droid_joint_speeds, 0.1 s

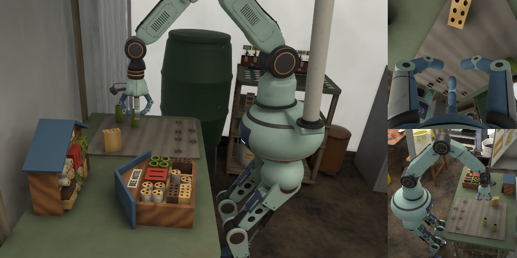R joints -5 33 99 -1 41 88, 499 51 127, 0 1 -100, 13 -99 -1, 36, tips 0 -26 133, 23 13 133, -23 13 133. Torso joints 286. Base. Camera 407 1110 581, -11 -90 -43, -99 9 7

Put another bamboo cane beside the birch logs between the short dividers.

[0.46, 0.05, -0.12, 0.08, 0.06, -0.52, 0.75, 0.000, 0.000, 0.000, 0.000, 0.000, 0.000, 0.000, 0.000, 0.000, 0.000, 0.000, 0.000, 0.00]
